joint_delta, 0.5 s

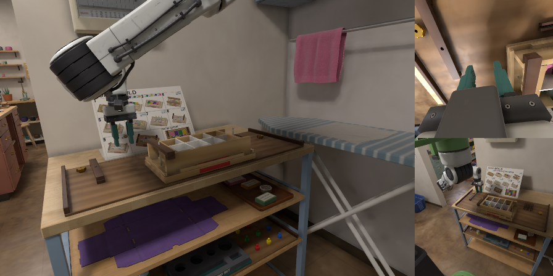R joints -74 59 86 88 -59 -93 -13, 767 192 952, -1 0 -100, 0 -100 0, 37. Torso joints 568. Base. Camera -55 347 1162, 83 -49 -26, -52 -86 -5

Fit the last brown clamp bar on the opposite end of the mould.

R545505471253495604680503 B500500500
